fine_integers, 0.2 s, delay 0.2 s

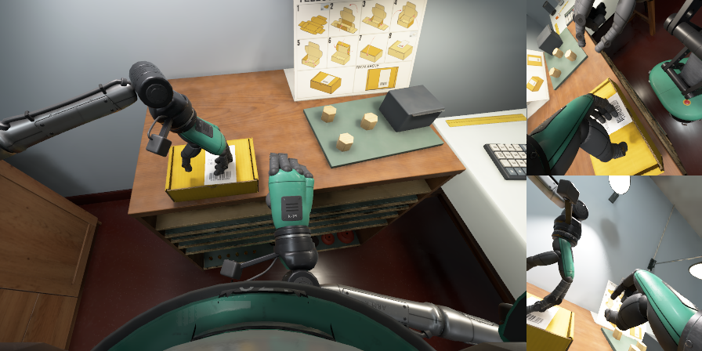R 354 -19 984, 88 11 -46, 46 -3 89, 10, tips 15 29 125, 15 64 126, 7 44 74, -10 40 66, -22 39 60. L 394 140 918, -5 33 -94, -15 93 33, 51, tips 15 -14 124, 22 -78 125, 4 -81 126, -12 -80 122, -27 -83 109. Base. Head 0 54. Camera 95 1 1358, 54 0 -84, 0 -100 0
35413,-1893,98410,15463,16157,10621,974,1506,2931,12457,1514,6420,12570,652,4390,7436,-974,4022,6591,-2159,3874,5978,39394,14005,91828,2398,-30609,-5232,5060,1520,-1363,12423,2174,-7781,12542,369,-8064,12558,-1223,-8021,12154,-2748,-8254,10922,0,0,0,1,9493

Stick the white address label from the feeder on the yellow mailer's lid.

35514,-1960,98354,15478,16159,10620,955,1486,2904,12462,1500,6403,12568,647,4395,7451,-977,4040,6508,-2136,3953,5933,42236,13776,91732,2397,-30606,-5334,5200,1546,-1322,12476,2054,-8070,12540,365,-8051,12556,-1221,-8034,12156,-2748,-8269,10919,14,-2,-2,1,9492
